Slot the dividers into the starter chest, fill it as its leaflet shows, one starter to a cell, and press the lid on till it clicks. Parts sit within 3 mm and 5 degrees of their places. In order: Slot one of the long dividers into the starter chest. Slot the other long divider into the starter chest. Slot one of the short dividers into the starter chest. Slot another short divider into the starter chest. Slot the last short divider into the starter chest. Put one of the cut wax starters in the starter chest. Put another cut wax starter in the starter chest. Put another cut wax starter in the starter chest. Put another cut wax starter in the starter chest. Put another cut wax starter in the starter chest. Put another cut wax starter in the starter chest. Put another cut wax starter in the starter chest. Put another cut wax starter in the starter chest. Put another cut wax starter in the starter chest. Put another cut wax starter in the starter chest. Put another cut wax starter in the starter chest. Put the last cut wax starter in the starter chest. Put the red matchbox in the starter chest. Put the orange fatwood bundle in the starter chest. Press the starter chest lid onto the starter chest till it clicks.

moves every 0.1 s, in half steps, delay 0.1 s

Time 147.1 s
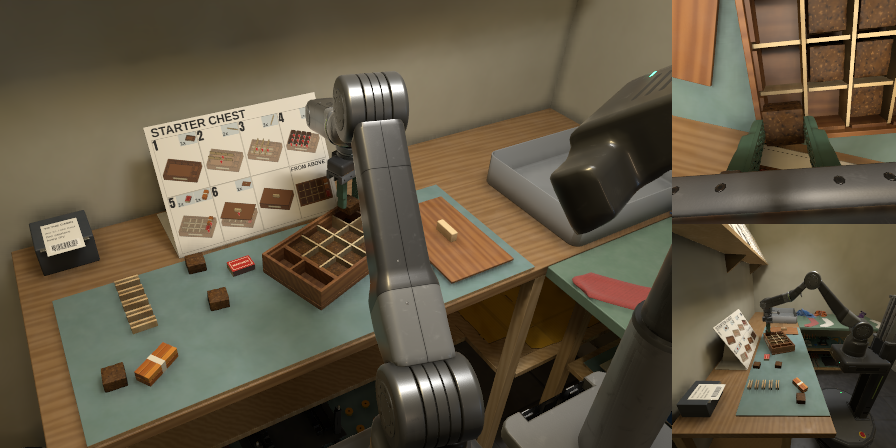C537 R505704543500600500434500425039e508602460

hold
hold
R501504496
R501512496
R501520498
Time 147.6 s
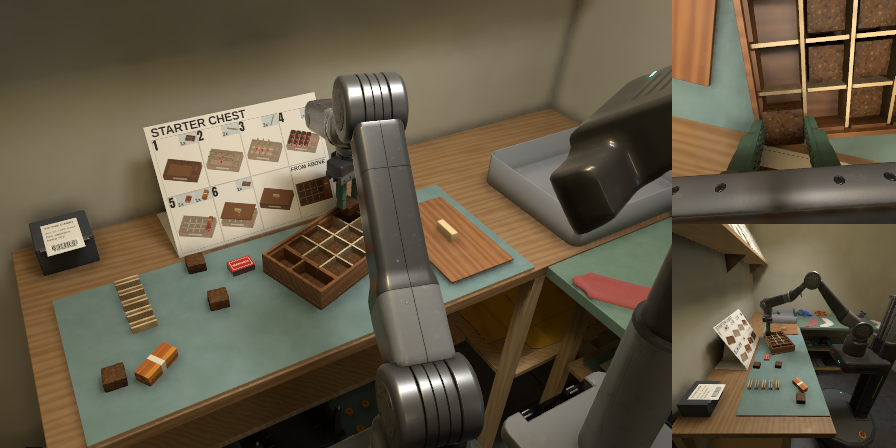C537 R505705542500600500434500425039e508602460

R499524497
R499522497
R499514497500500500523
R501504498
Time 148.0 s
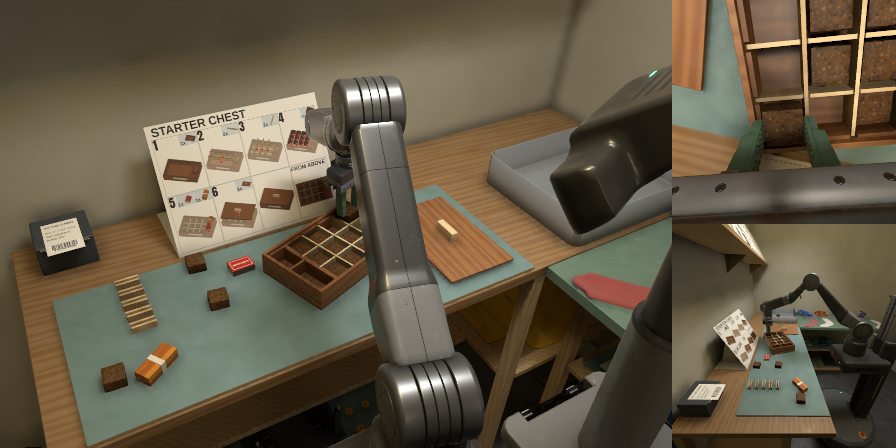C537 R505710542500600500434500425039e508604462

hold
hold
hold
hold
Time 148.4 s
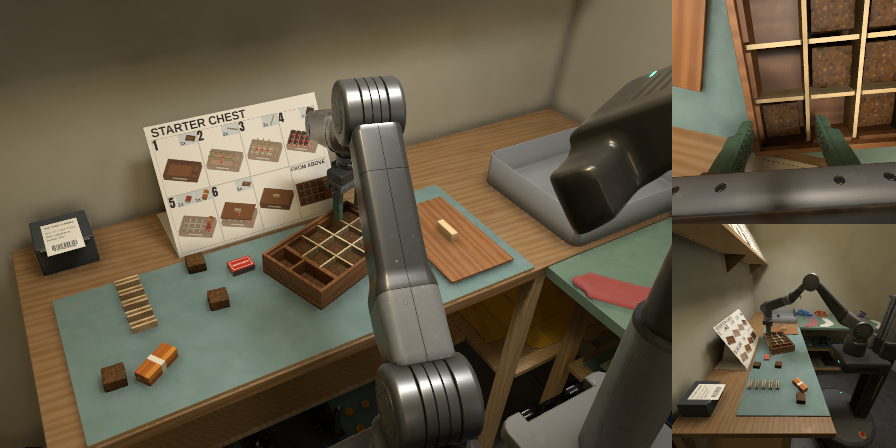C537 R505710542500600500434500425062e508604462

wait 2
R499498497500500500460
R499498497500500500460
R499498497500500500460
R501498498500500500460
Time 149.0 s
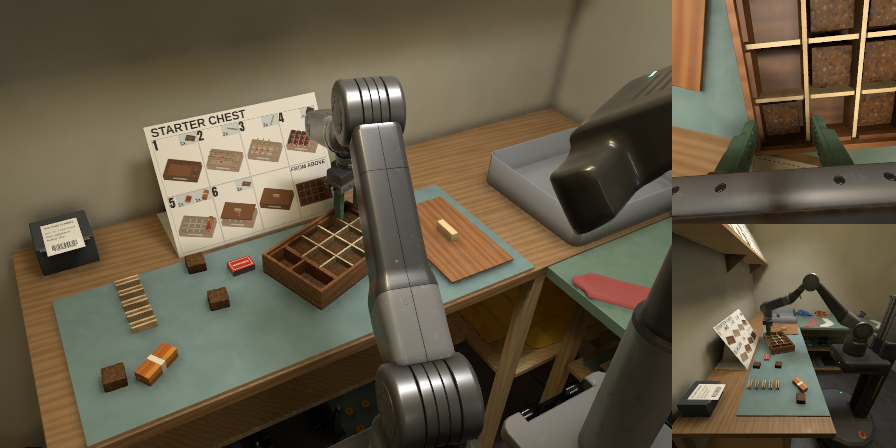C537 R505710542500600500434500425043e508604462

hold
hold
hold
hold
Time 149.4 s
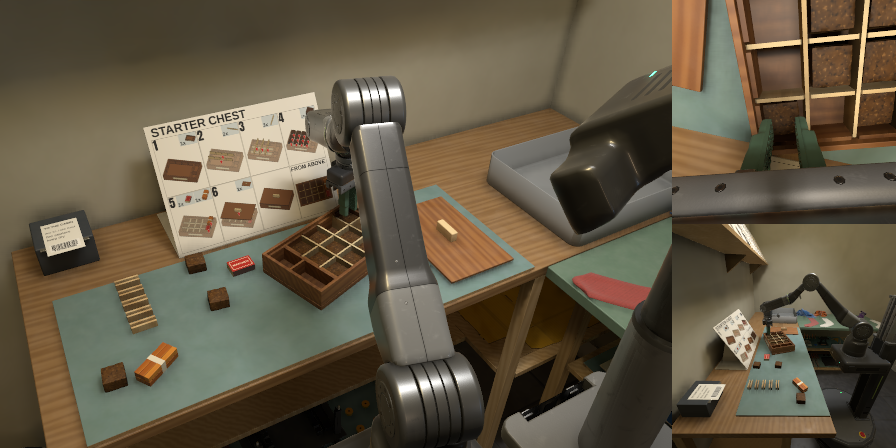C537 R505710542500600500434500425014e508605462

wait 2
R499506497500498500500
R498520499500496500500
R500526500
R500520500
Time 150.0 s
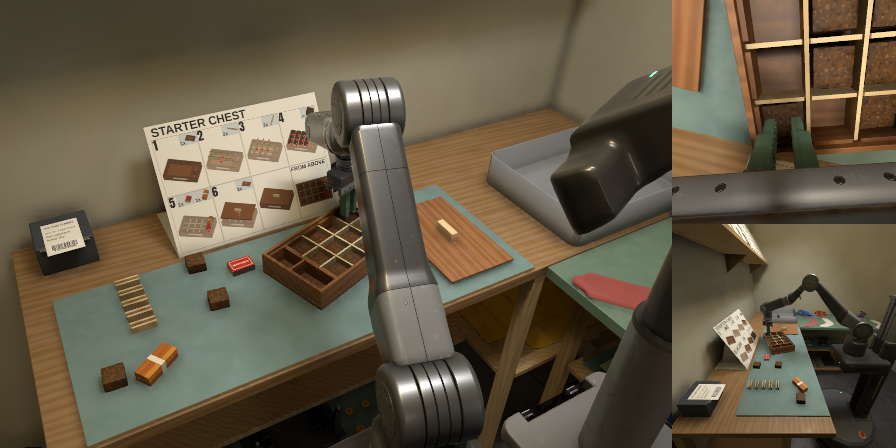C537 R505712542500600499435500424014e508606463

R501508498
hold
R500500496
R500500496500502500500
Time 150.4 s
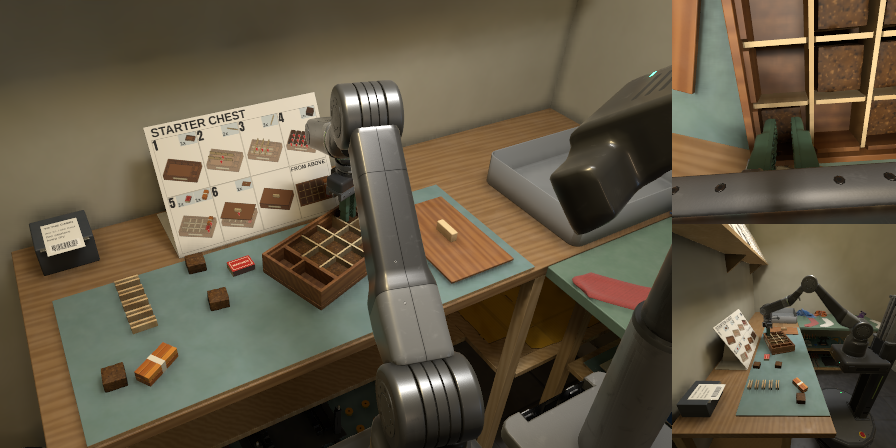C537 R505715543500600500435500424014e507607464

R498500493500504500500
R498500493500504500500
R498500493500504500500
hold
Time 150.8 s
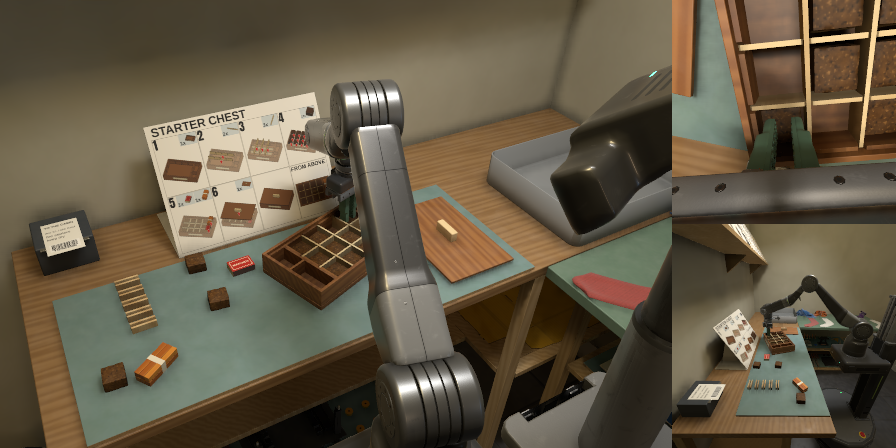C537 R505715542500600500433500426014e507606463

R499498497
R499490497
R501480498500498500500
R502472501
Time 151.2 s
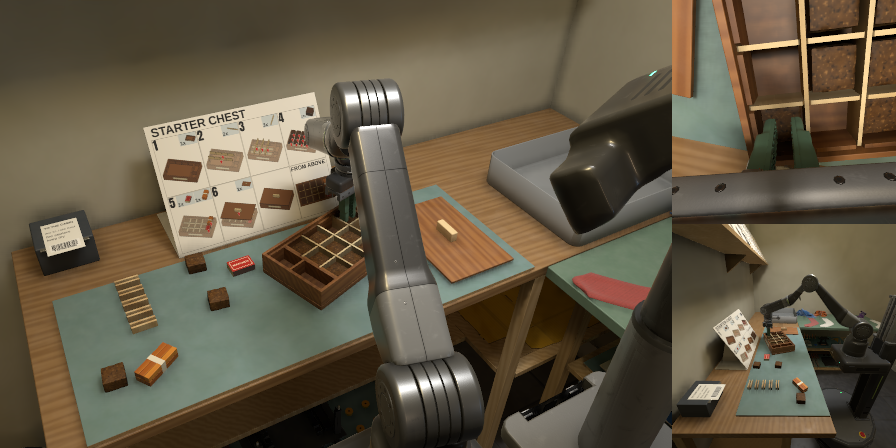C537 R505714542500600500433500426014e507606463

R502476501500498500540
R500486500500498500540
R500494500500500500540
R501498498500500500540
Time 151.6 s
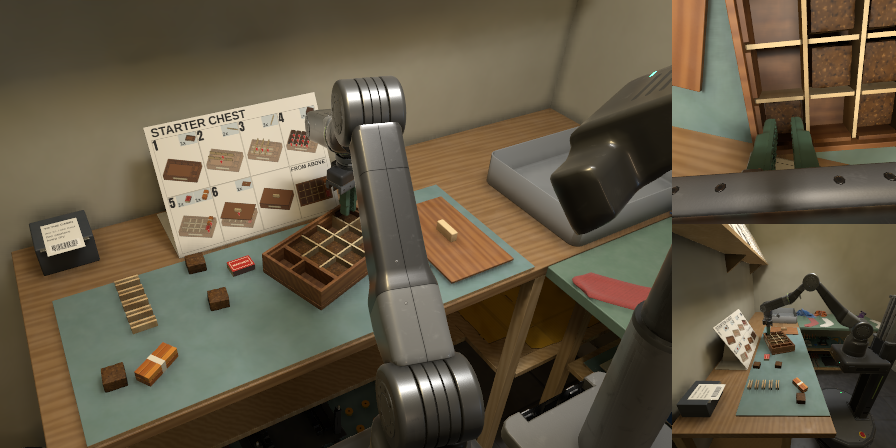C537 R505710542500600500434500425014e508605462

R499500497500500500540
R499498497502500501540
R499498497502500501536
hold
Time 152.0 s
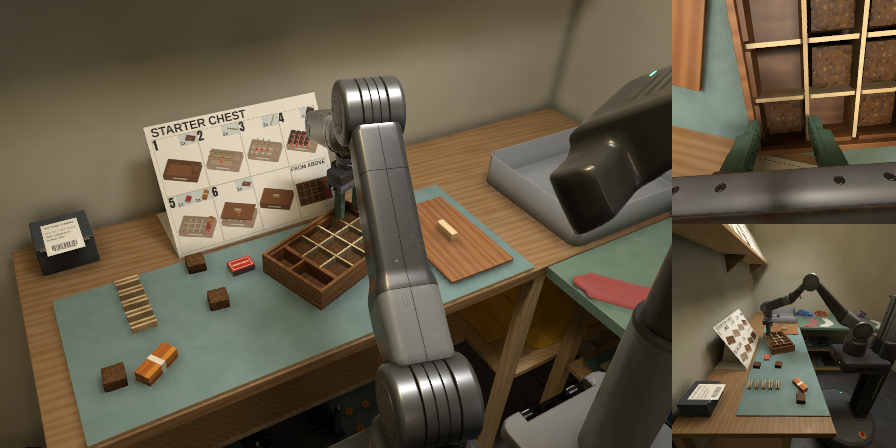C537 R505710542500600500434500425054e508605462

R501498498
hold
hold
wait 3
R495488496500500500496
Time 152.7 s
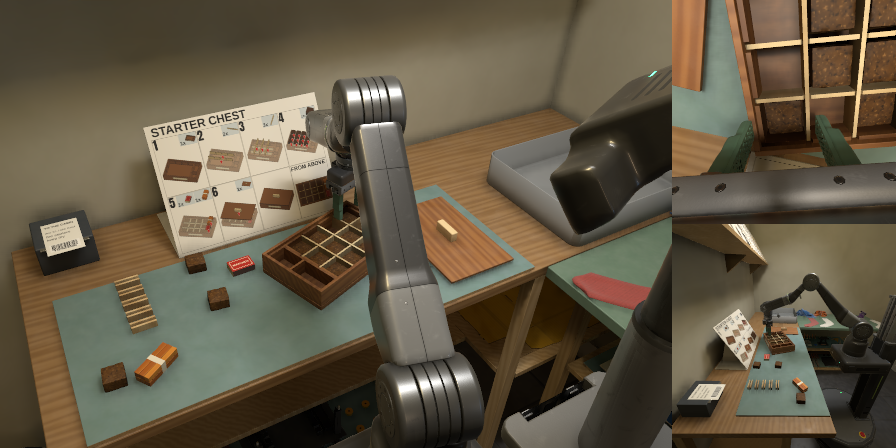C537 R505710542500600500434500425062e508604462

R486480492
R464478482501504498500
R441484471501506498500
R418488462500508500500
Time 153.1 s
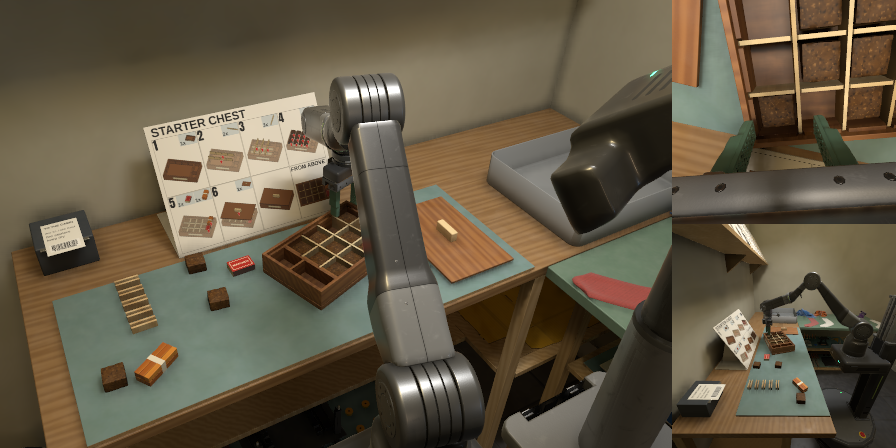C537 R502707541500600500433500426058e506602460

R407490457500512500500
R402492455500514500500
R402496455500514500500
R403498456499516502500
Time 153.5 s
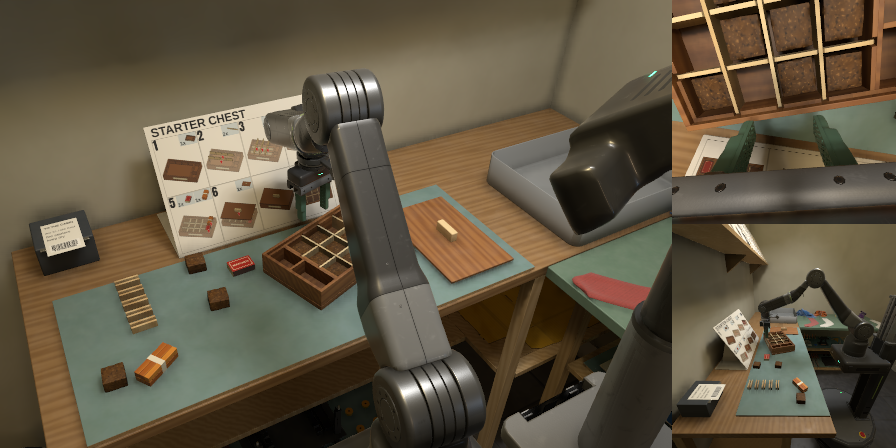C537 R479705531501600500426501433058e494598452

R403498456499518502500
R403500456500518500500
R403502456500518500500
R403502456499518502500
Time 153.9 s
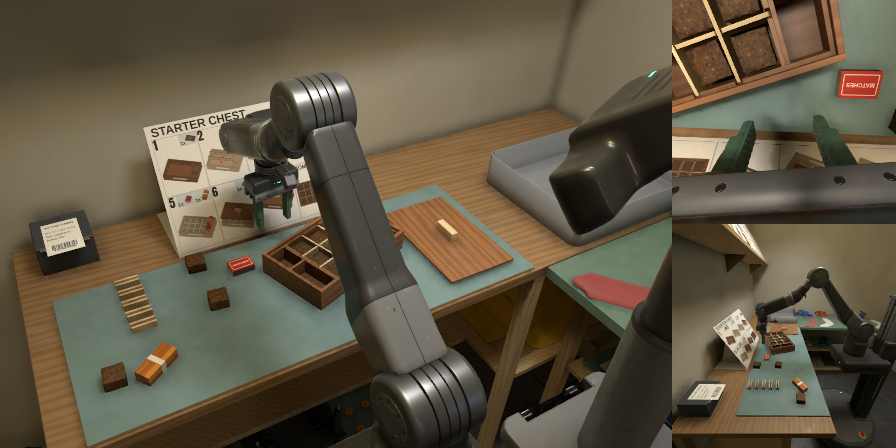C537 R457705522501600500418501443058e483599446

R403502456499518502500
R404506454500516500500
R405506457500514500500
R415508460499512502500
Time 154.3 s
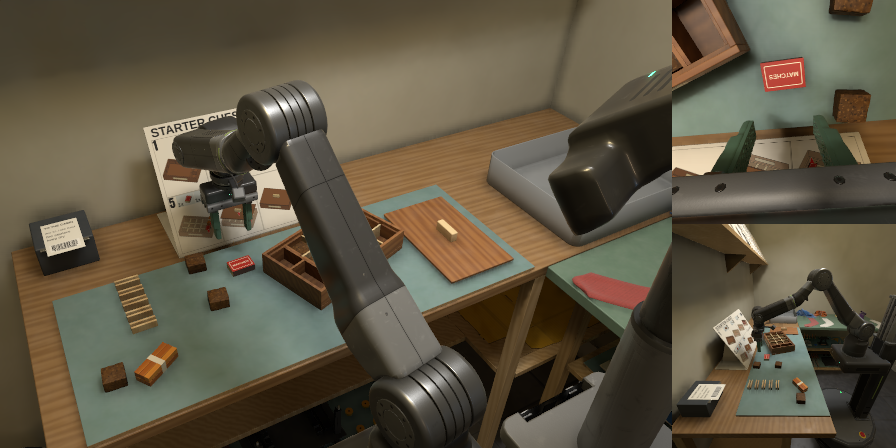C537 R438706514501600500411501454058e475601442

R427506467499510502500
R449506476500508500500
R470504484
R488500493499502502500
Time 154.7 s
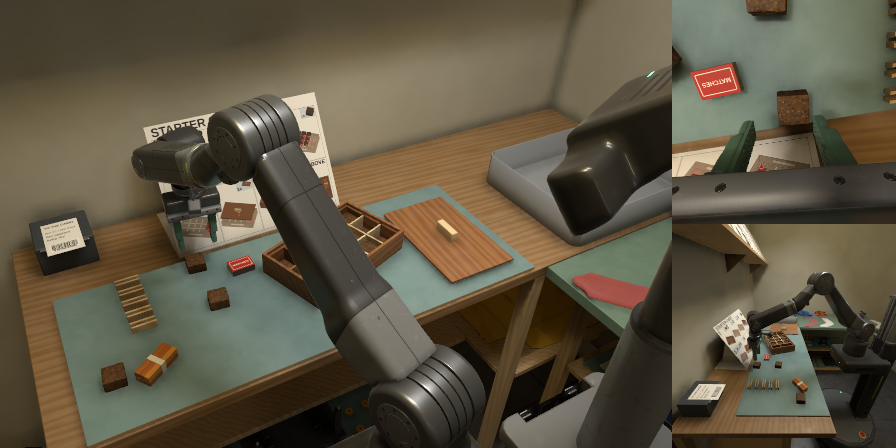C537 R421708506501600500408501461058e466605438

hold
R503498499
hold
hold
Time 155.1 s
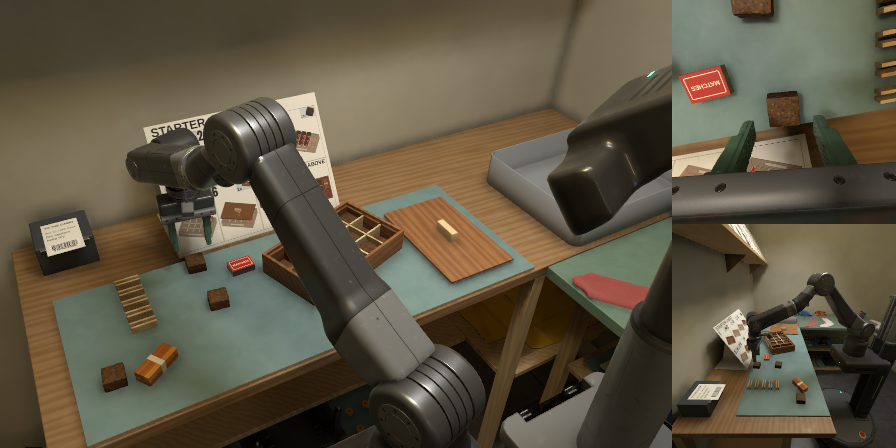C537 R420708506500600499408500462058e466605438

hold
R504498501
hold
R504498501
hold
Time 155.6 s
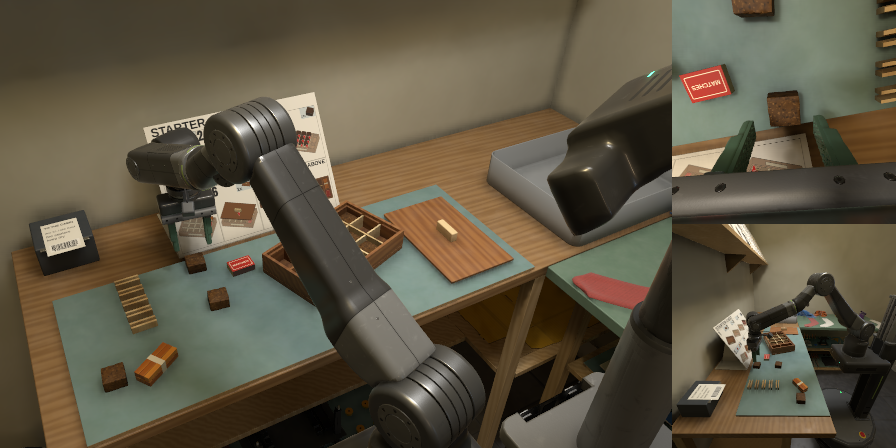C537 R420708506500600500408500462058e466605439

R503498499
hold
R503504499
R501516498
R501530496
R501542496
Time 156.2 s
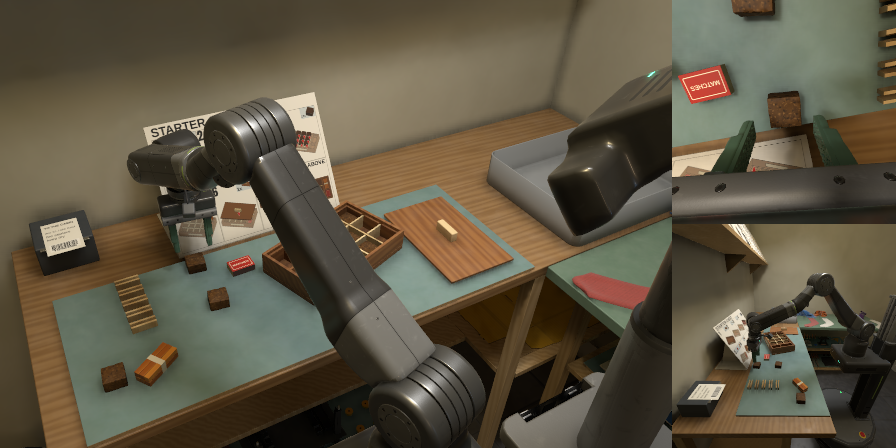C537 R420711506500600500408500462058e465607439

R503542499
R503530499
R503514499
R503504499
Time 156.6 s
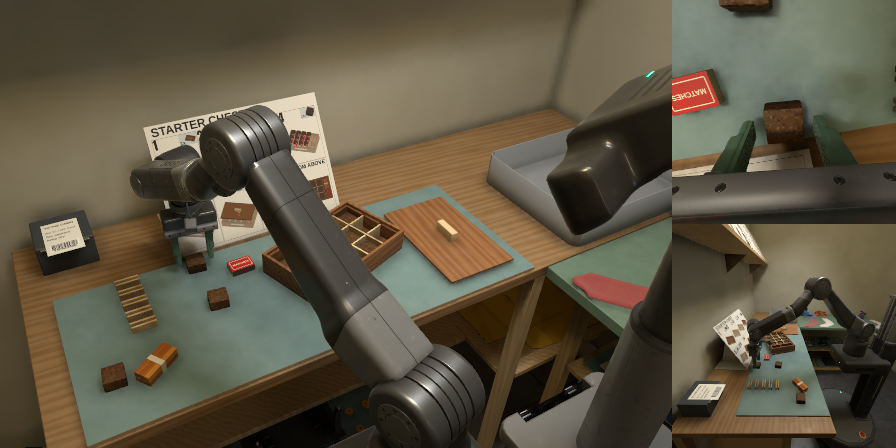C537 R421719506500600499408500462058e464610441

hold
hold
R503498499502500501474
hold
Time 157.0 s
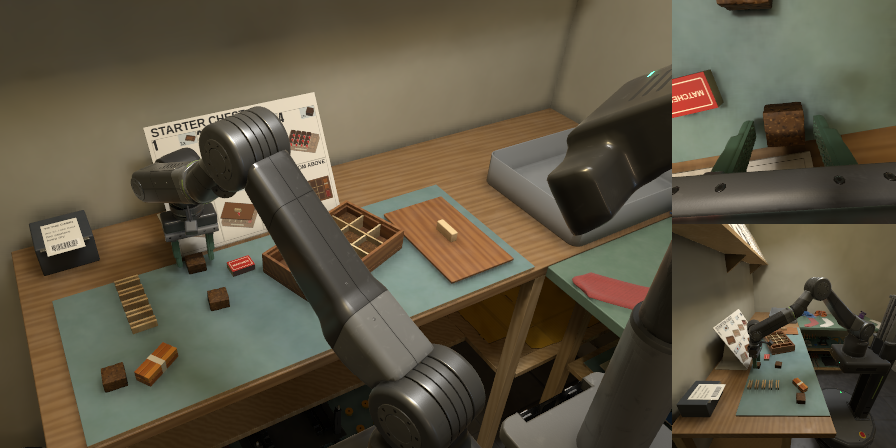C537 R421719506500600500408500462058e464610441

R501496498
hold
hold
hold
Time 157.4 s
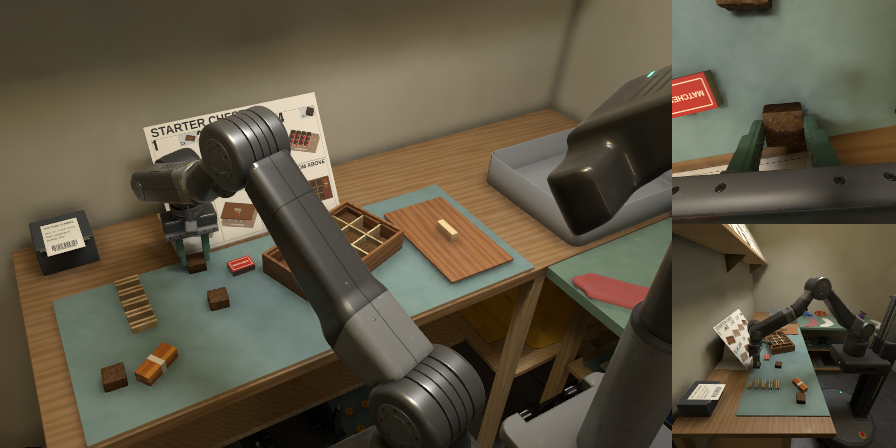C537 R421719506500600500408500462039e464609441

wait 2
R502488501500500500490
R504474500
R510456502500498500500
R523444507
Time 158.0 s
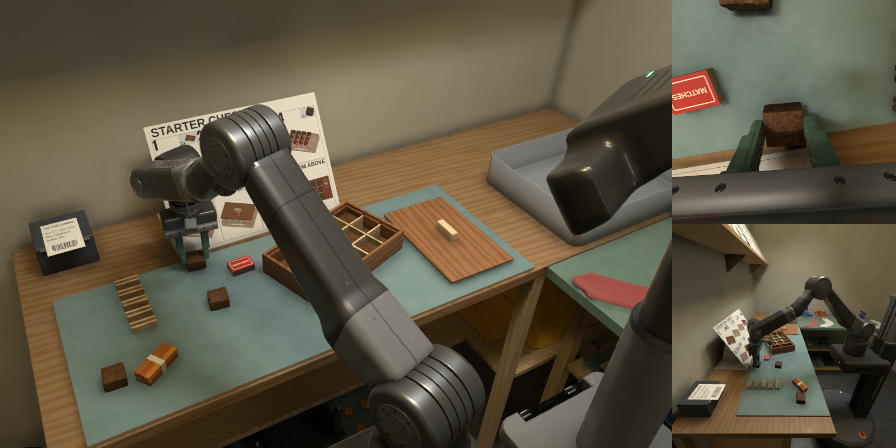C537 R421716506500600500408500461039e465607440

R547442516500494500500
R573452522498490499500
R589464530500488500500
R597474533500486500500
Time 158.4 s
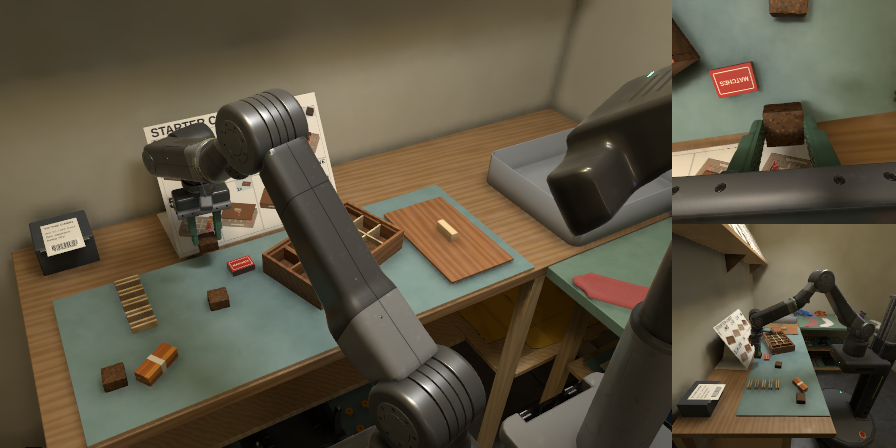C537 R430705509500600500410500457039e472601440

R599482532500484500500
R599488532500482500500
R598492534501480498500
R598496534501480498500
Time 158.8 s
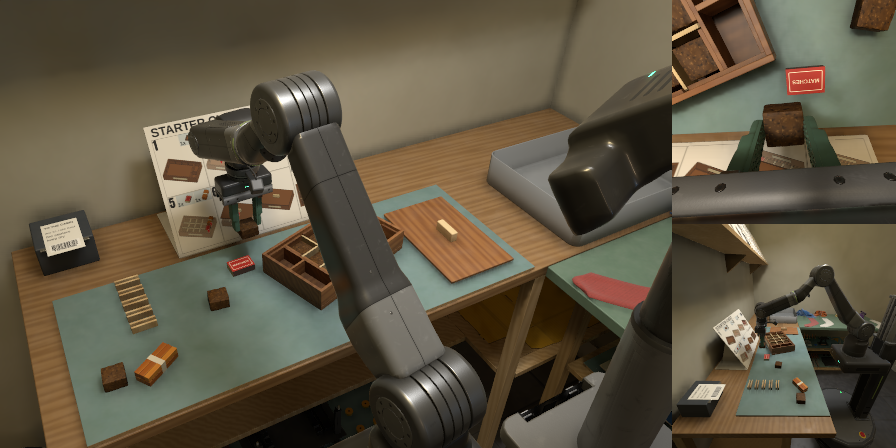C537 R454701518500600500416500445039e486595444

R599500532500480500500
R599500532500482500500
R599502532501482498500
R597504533501484498500
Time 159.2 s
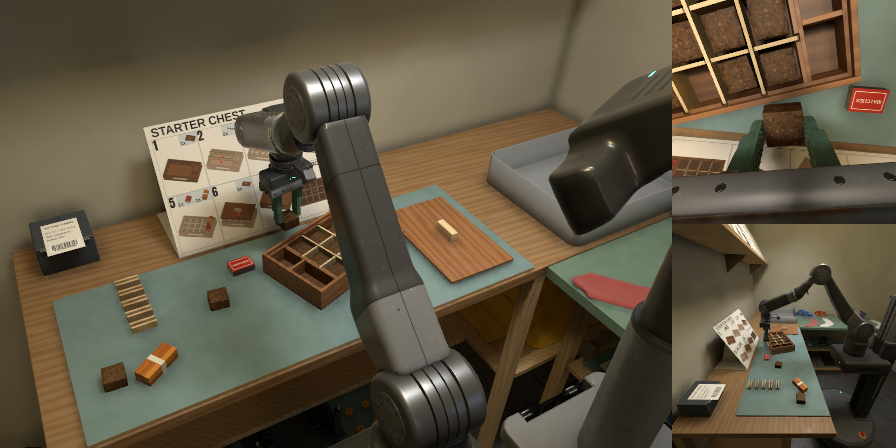C537 R473701524500600500424500435039e494594447

R587508530500486500500
R574508525500488500500
R552506516501492498500
R531502508501496498500
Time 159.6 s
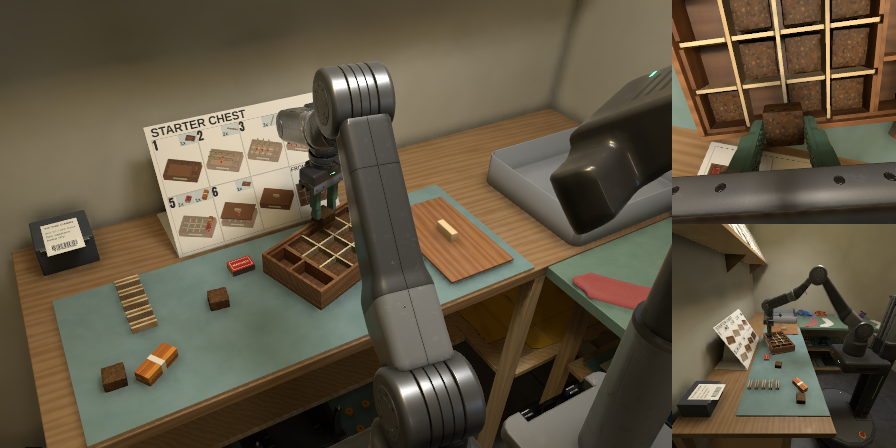C537 R494703531500600499433500426039e503596453

R514500503
hold
hold
hold
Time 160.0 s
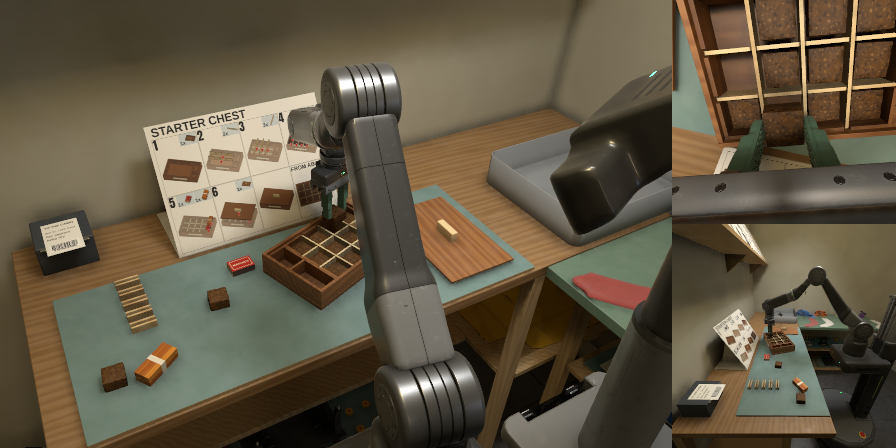C537 R497704532501600500434500425039e504596454

hold
hold
R497498497
hold
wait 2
